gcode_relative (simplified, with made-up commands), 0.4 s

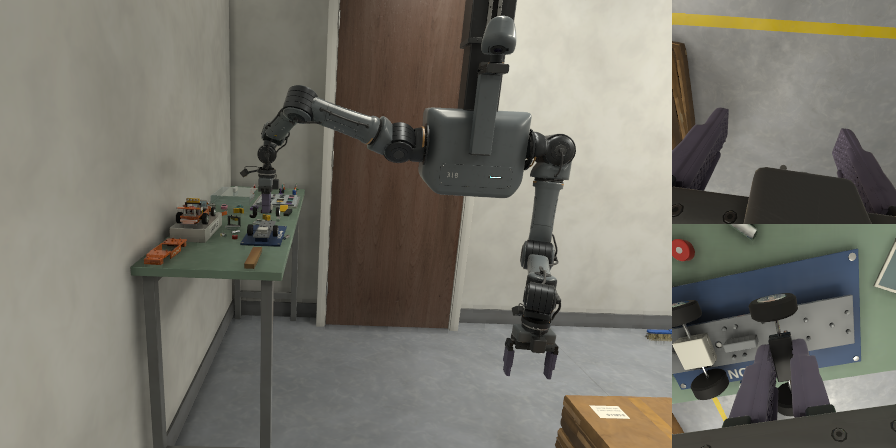R -115 -716 947, 1 0 -100, -100 -8 -1, 17. L 450 107 683, 0 0 -100, 0 -100 0, 94. Base. Camera 1533 -353 1325, -97 -6 -25, -7 100 5

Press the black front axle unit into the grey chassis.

T1 G91 G1 X-21.9 Y0.0 Z-35.9 A0.3 B-0.1 C0.4 S0.0
